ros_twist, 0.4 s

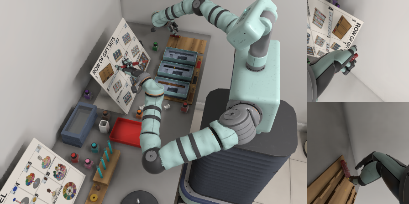R 444 -589 40, -59 0 -81, 0 -100 0, 13, tips 13 21 105, 13 58 105, 6 36 62. L 551 11 361, 49 -40 78, -64 43 63, 0, tips 45 -84 65, 19 -39 47, 4 -38 45. Base. Camera 208 791 1142, 16 -59 -79, -96 -27 0

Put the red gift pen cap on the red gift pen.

right_twist: {linear: {x: 0.003, y: 0.011, z: -0.051}, angular: {x: 0.00, y: 0.00, z: 0.00}}
right_gripper: {position: 0.013}
right_thumb: {thumb_x: 0.000, thumb_y: 0.000, thumb_z: 0.000}
right_index: {index_x: 0.000, index_y: 0.000, index_z: 0.000}
right_middle: {middle_x: 0.000, middle_y: 0.000, middle_z: 0.000}
left_twist: {linear: {x: 0.000, y: 0.000, z: 0.000}, angular: {x: 0.00, y: 0.00, z: 0.00}}
left_gripper: {position: 0.000}
left_thumb: {thumb_x: 0.000, thumb_y: 0.000, thumb_z: 0.000}
left_index: {index_x: 0.000, index_y: 0.000, index_z: 0.000}
left_middle: {middle_x: 0.000, middle_y: 0.000, middle_z: 0.000}
cmd_vel: {linear: {x: 0.000, y: 0.000}, angular: {z: 0.000}}
